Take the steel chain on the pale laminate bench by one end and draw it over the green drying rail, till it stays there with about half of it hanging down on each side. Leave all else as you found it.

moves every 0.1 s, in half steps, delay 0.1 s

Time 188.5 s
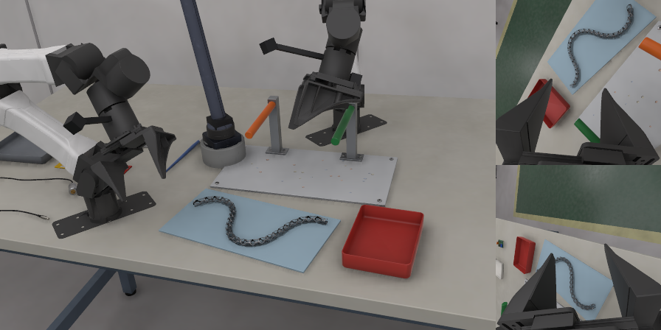C529 R448617445540575448411546498075 L514612483463581453480542589075

hold
L496498484493502492500
L489494461484508481500
L485492441477512470500
L484488433473512465500
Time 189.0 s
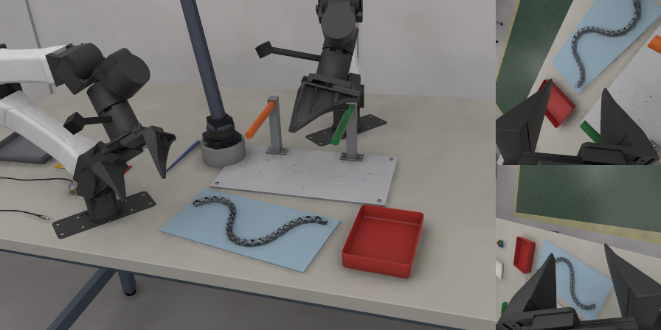C529 R448617445540575448411546498075 L513612480468581450486548587075

L486492432475510465500
L485498435477510464500
L486506439481510462500
L487510441484512461500
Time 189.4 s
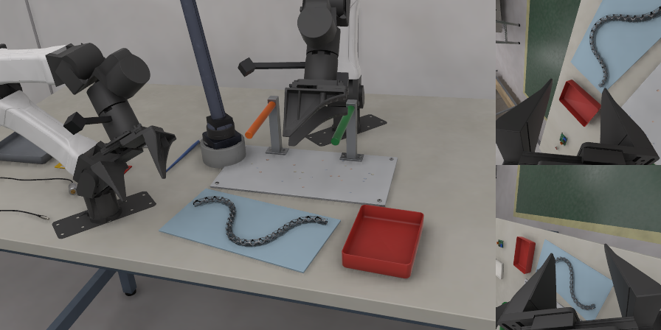C529 R448617445540575448411546498075 L511612468483578440505561579075

L490516444486510460500
L494524447489510461470
L497534456493508460500
L502538462495508459500
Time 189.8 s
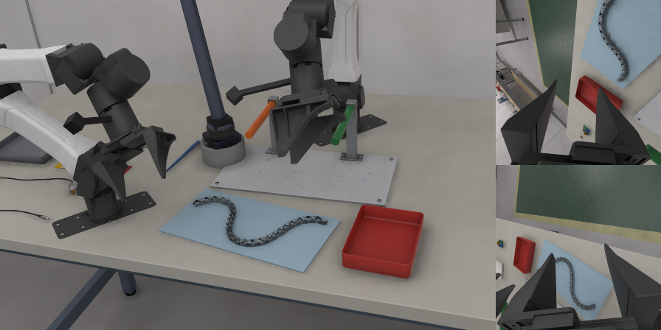C529 R448617445540575448411546498075 L509617459499577436526562574049

L507544476496508458500
L514550486501508459500
L521554498505508459500
L525560509509506458500
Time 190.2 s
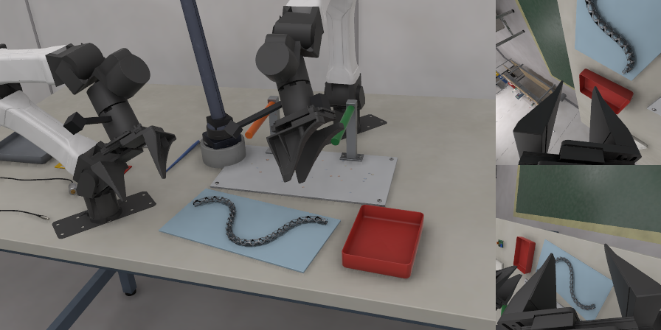C529 R448617445540575448411546498075 L511624456514575435543555572045

L527562519513506456500
L527562524517506457500
L530556527521506460500
L532552531522506459500
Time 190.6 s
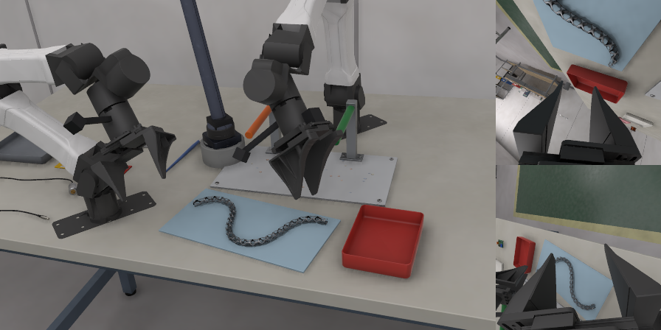C529 R448617445540575448411546498075 L516634458533572439559534573045

L531544529523504461500
L528538528524504463500
L520524518519504473500
L509510507
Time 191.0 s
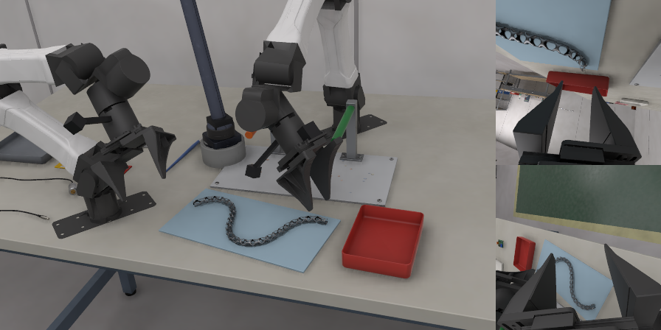C529 R448617445540575448411546498075 L522642464549571449566508575045

L502502499503500492500
L499500498
hold
hold
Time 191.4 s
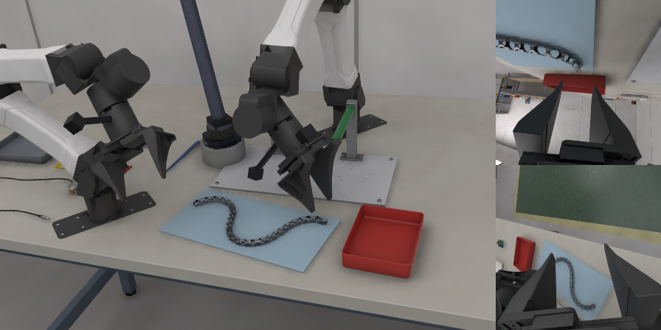C529 R448617445540575448411546498075 L523643465551570450567504574045

L497512499499500498500
L496528500497500499500
L493540498496500501500
L496544501
L499538503498500501500
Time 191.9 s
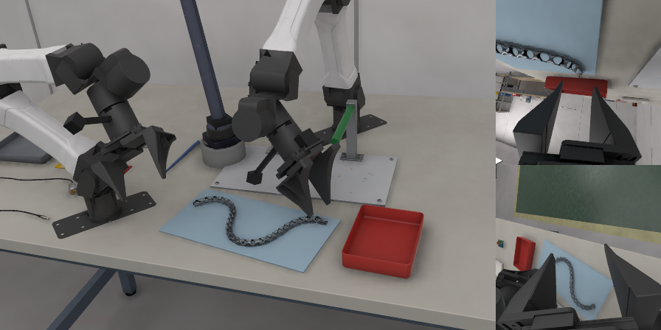C529 R448617445540575448411546498075 L522645464550570449567506574045

L499532503
L499526503498500501500
L498518501
hold
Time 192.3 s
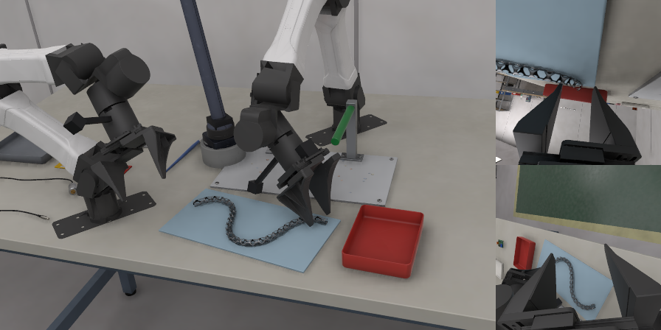C529 R448617445540575448411546498075 L521650464549569448567508574045

L500512504501500497460
L500512504501500497460
L500512504502500499464
hold
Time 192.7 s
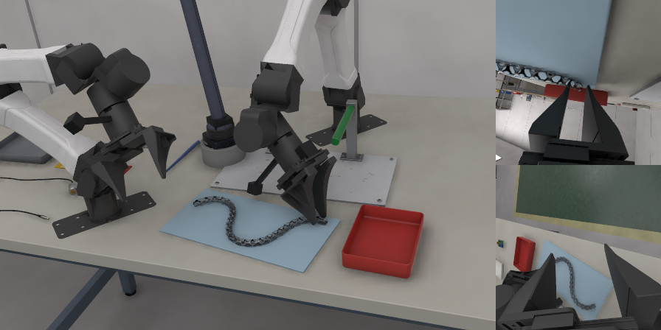C529 R448617445540575448411546498075 L521651463549569447567509574012

hold
L497498499
L497474493499500498500
L491446484
L489420477496500500500
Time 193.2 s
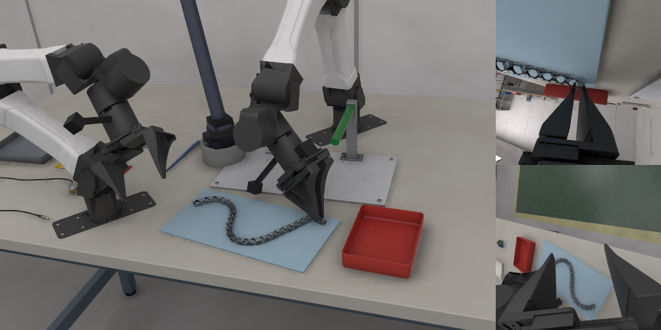C529 R448617445540575448411546498075 L521649463550569448567508574009

L485400478494500500500
L486386486
L488388496493498498500
L491398504
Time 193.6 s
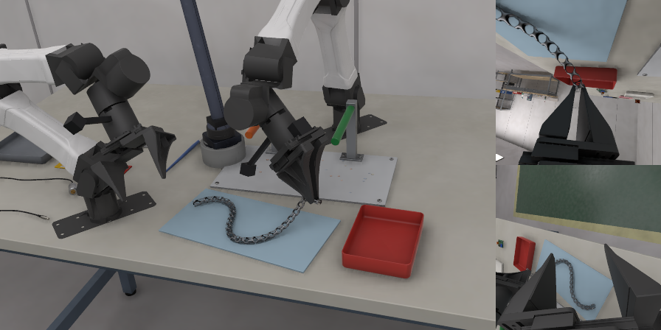C529 R448617445540575448411546498075 L519635460550569448567507574009

L494426507
L500454504
hold
L500478500
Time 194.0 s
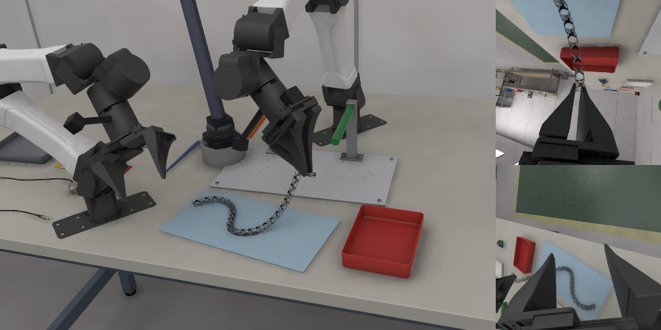C529 R448617445540575448411546498075 L518624461551568448567507574009

L499478498494500500500
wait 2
L496450510494502500500
L493422524496504500500
L491398542496514500500
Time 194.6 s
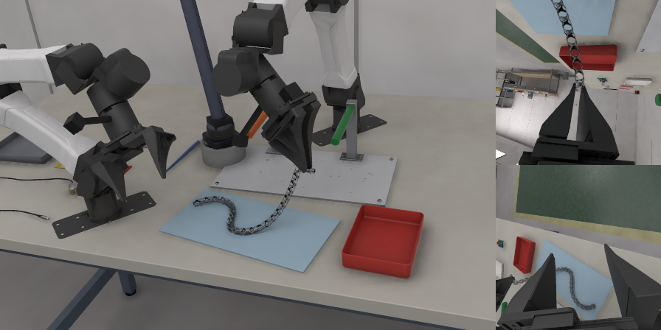C529 R448617445540575448411546498075 L517620463550568447568506573009

L494392556494522500500
L502400577496528501500
L508414590499530503500
L516432601503532501500
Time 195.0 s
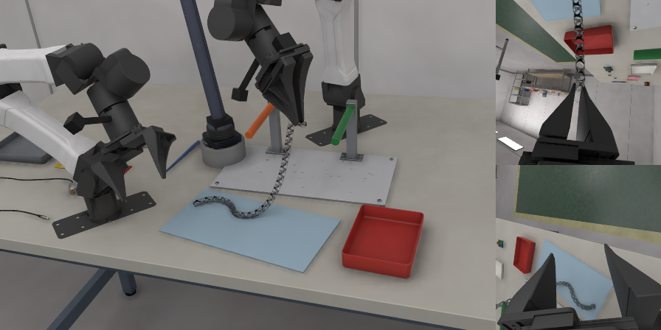C529 R448617445540575448411546498075 L516602474542568439577509563009

L525448606506532500500
L542460606508530499500
L556466598506528500500
L572474583504530500500
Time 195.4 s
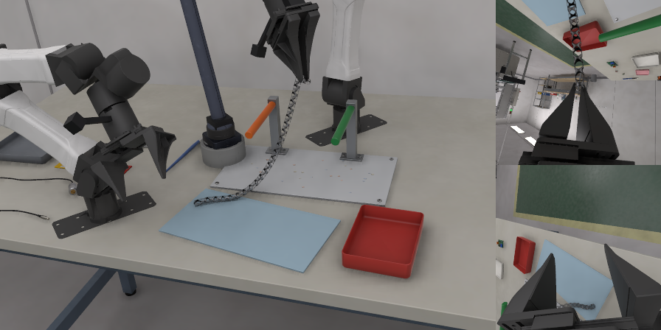C529 R448617445540575448411546498075 L522592492529569434588508547009

L583484562501530502500
L596502531497530503500
L597516505494530500500
L595532486490530497500
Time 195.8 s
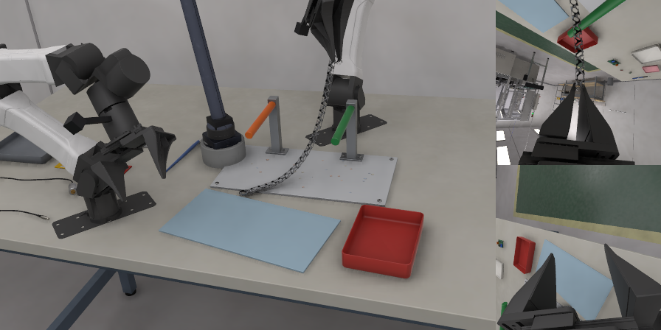C529 R448617445540575448411546498075 L539590502514571431595509528009

L591546475488530498500
L581568470488530498500
L566584472490532497500
L546600475493532498500
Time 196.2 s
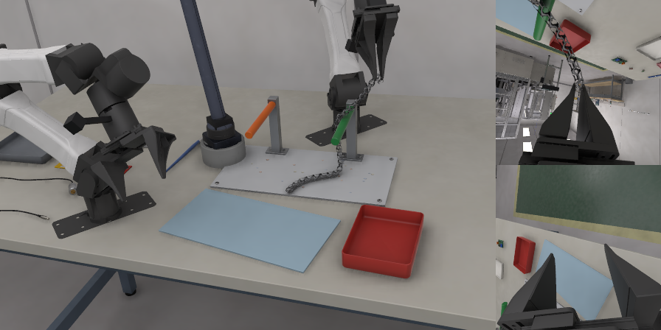C529 R448617445540575448411546498075 L556601498501568427599509510009

L532606479494530500500
L517614484496530501500
L509620490498528501500
L499618496498528501500
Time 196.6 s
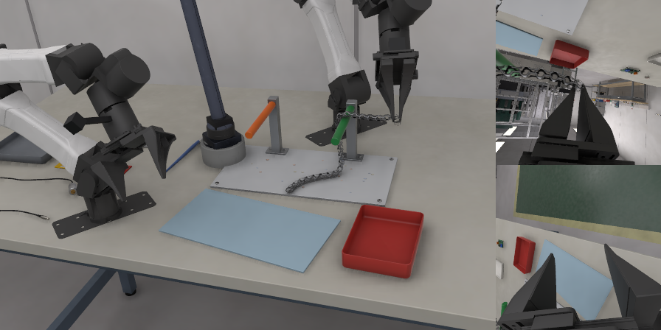C529 R448617445540575448411546498075 L561622494487566426599509490009

L492610501496526501500
L489590504496522501500
L487574505498518501500
L486558503498514501500
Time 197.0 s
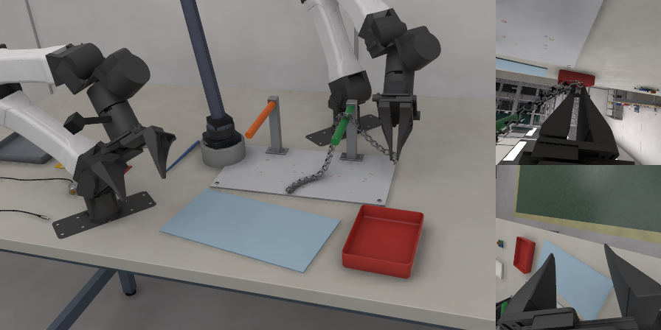C529 R448617445540575448411546498075 L560640494476565428597509476009

L488546503
L490530502499504503500
hold
hold
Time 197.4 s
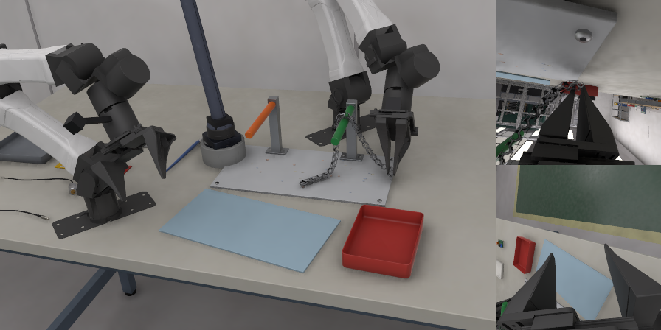C529 R448617445540575448411546498075 L559648495472565429595509471009

hold
hold
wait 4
L494506502500502500536
hold
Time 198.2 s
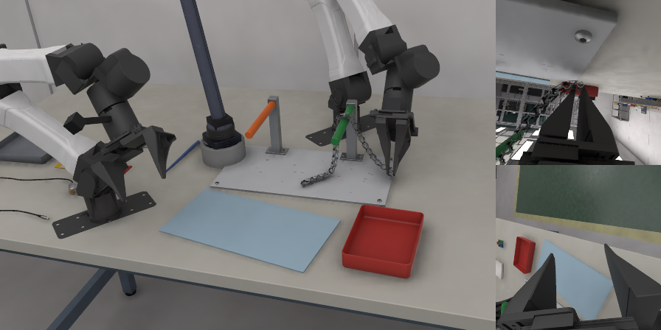C529 R448617445540575448411546498075 L559648495472565429595509471009

hold
hold
L501496497
L510476494498500501500
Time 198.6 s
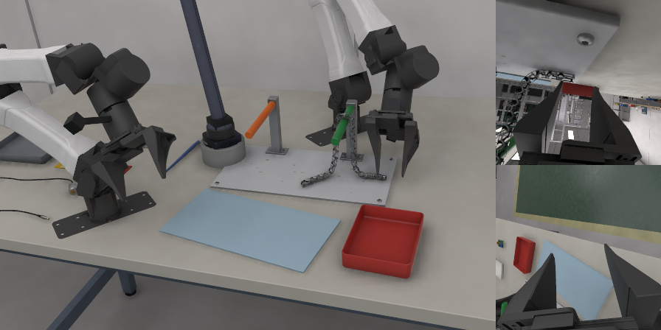C529 R448617445540575448411546498075 L558648495472565429595509470045

L522450489496500500500
L532424483
L536412482493500498500
L531412486494502502500
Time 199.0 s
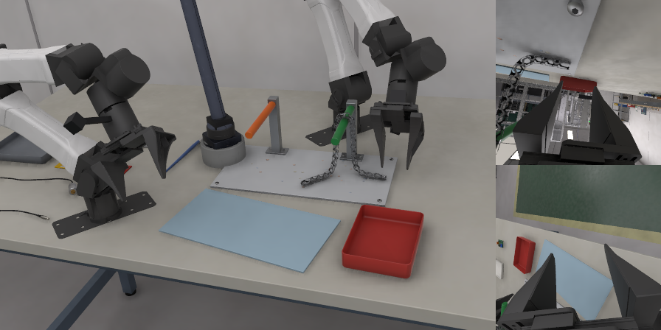C529 R448617445540575448411546498075 L562642494472565429595509471045

L526418490
L520428492497502503500
L515446494
L509466496
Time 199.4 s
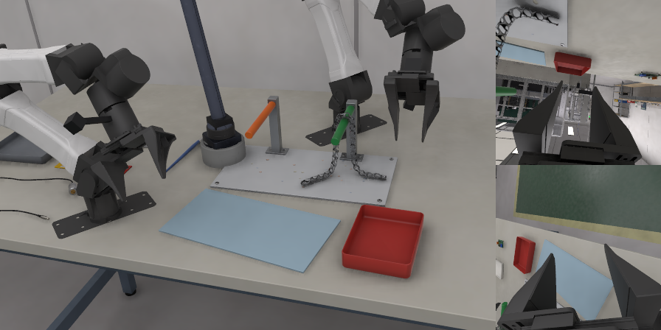C529 R448617445540575448411546498075 L567628492472563428595509471045

L504484499
hold
hold
hold
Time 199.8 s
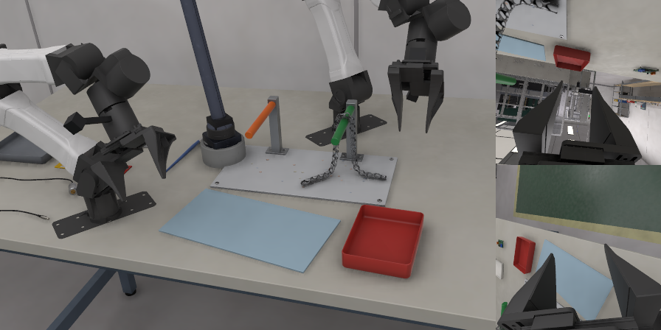C529 R448617445540575448411546498075 L568623492471563428595510471045

hold
hold
hold
hold
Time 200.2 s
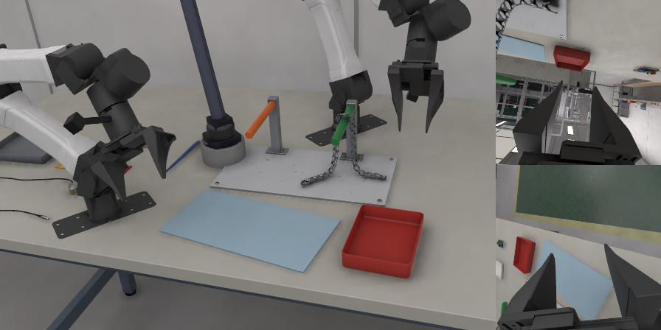C529 R448617445540575448411546498075 L568623492471563428595510471045

hold
hold
hold
hold
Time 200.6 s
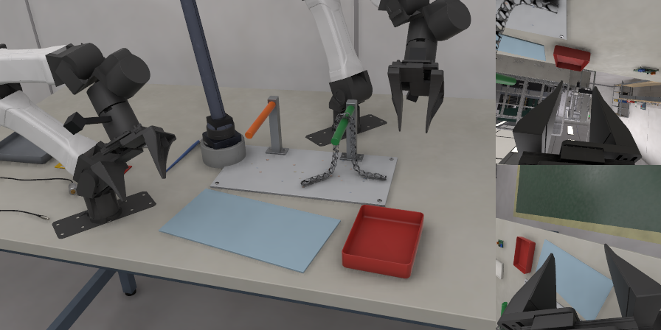C529 R448617445540575448411546498075 L568623492471563428595510471045

done
